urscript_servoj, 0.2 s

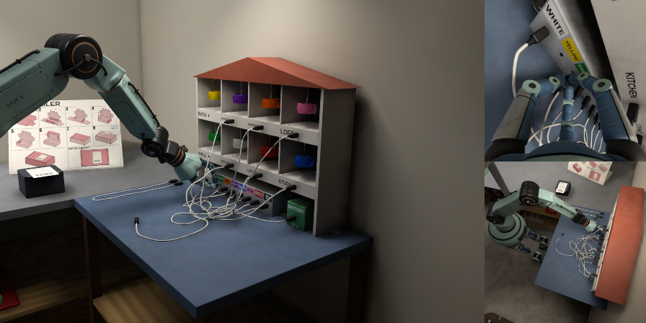R joints -17 43 87 61 -18 10, 701 160 43, 76 -2 -65, 30 -88 38, 10, tips 0 -9 147, 13 8 147, -9 11 146. Torso joints 208. Base. Camera -17 -975 454, 58 78 -24, 80 -59 1
servoj([-0.2938, 0.7509, 1.5268, 1.0673, -0.3139, 0.1729])
rq_move(237)
set_thumb([0.000, -0.009, 0.147])
set_index([0.013, 0.008, 0.147])
set_middle([-0.009, 0.011, 0.146])
set_torso([0.208])
set_base([0.000, 0.000, 0.0000])

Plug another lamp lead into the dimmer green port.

servoj([-0.2907, 0.7582, 1.5110, 1.0805, -0.3079, 0.1563])
rq_move(255)
set_thumb([0.000, 0.001, 0.142])
set_middle([0.002, -0.004, 0.137])
set_base([0.000, 0.000, 0.0003])
